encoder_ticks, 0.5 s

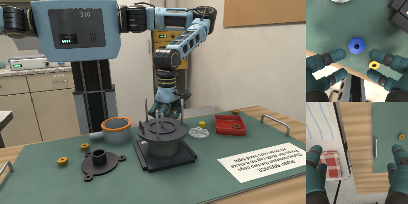R joints 111 54 -102 103 -77 93 138, 470 -234 243, 0 0 -100, 0 100 0, 112, tips 19 -66 131, 19 66 131, -19 66 131, -19 -66 131. L joints 84 78 -112 127 -109 69 -1, 344 295 23, 0 0 -100, 60 -80 0, 31, tips 19 24 109, 19 -23 109, -19 -24 109, -19 24 109. Torso joints 745. Base. Camera 966 146 322, -93 15 -33, 17 98 -4
3310,2659,892,3216,1173,3103,3617,112,19,-66,131,19,66,131,-19,66,131,-19,-66,131,3000,2939,774,3489,811,2827,2034,31,19,24,109,19,-23,109,-19,-24,109,-19,24,109,745,0,0,2048

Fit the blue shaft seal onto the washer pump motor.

3310,2659,892,3216,1173,3103,3618,112,19,-66,131,19,66,131,-19,66,131,-19,-66,131,2977,2926,764,3468,789,2799,2038,31,19,24,109,19,-23,109,-19,-24,109,-19,24,109,745,0,0,2048
